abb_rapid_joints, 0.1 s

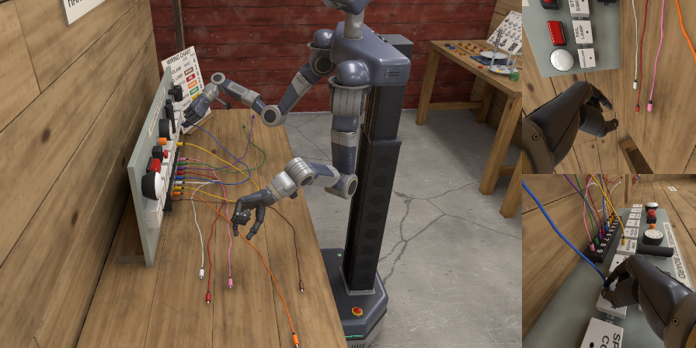R joints 6 42 30 67 38 -89 -135, 651 -270 971, 77 1 -64, -1 100 1, 0, tips 15 37 124, 16 59 125, 7 44 71, -9 40 63, -21 39 57. L joints 72 5 -25 114 27 -64 -88, 421 488 971, 33 69 -64, -90 43 0, 12, tips 15 -27 125, 15 -66 125, 6 -44 75, -10 -40 66, -21 -40 59. Torso joints 635. Base. Camera 424 1415 1733, -5 -85 -52, -100 6 0
T_ROB_R: MoveAbsJ [6.0,42.3,29.8,67.2,37.7,-88.7,-135.2], vmax, fine, tool0;
T_ROB_R: g_MoveTo 0.0;
T_ROB_R: Set_thumb [15.3,37.0,123.8];
T_ROB_R: Set_index [15.8,58.9,124.9];
T_ROB_R: Set_middle [6.7,43.9,71.3];
T_ROB_R: Set_ring [-9.5,39.8,63.3];
T_ROB_R: Set_little [-20.8,39.1,56.8];
T_ROB_L: MoveAbsJ [71.9,5.2,-25.0,113.9,27.0,-64.4,-88.4], vmax, fine, tool0;
T_ROB_L: g_MoveTo 12.4;
T_ROB_L: Set_thumb [14.8,-27.4,124.6];
T_ROB_L: Set_index [15.1,-65.8,125.5];
T_ROB_L: Set_middle [6.3,-43.9,74.5];
T_ROB_L: Set_ring [-9.7,-40.1,65.8];
T_ROB_L: Set_little [-21.0,-39.5,59.1];
Set_torso [635.5];
Set_base [0.0,0.0,0.0];

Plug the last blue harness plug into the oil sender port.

T_ROB_R: MoveAbsJ [6.3,43.0,29.6,66.4,37.5,-88.6,-135.2], vmax, fine, tool0;
T_ROB_R: Set_thumb [19.2,69.2,107.9];
T_ROB_R: Set_index [21.7,28.4,109.0];
T_ROB_R: Set_middle [6.6,43.9,68.8];
T_ROB_R: Set_ring [-9.5,39.9,61.0];
T_ROB_R: Set_little [-20.1,39.1,55.1];
T_ROB_L: g_MoveTo 12.2;
T_ROB_L: Set_thumb [14.5,-27.5,124.9];
T_ROB_L: Set_index [14.6,-65.9,125.5];
T_ROB_L: Set_middle [6.2,-43.7,74.5];
T_ROB_L: Set_ring [-9.8,-40.0,65.4];
T_ROB_L: Set_little [-20.8,-39.6,58.7];
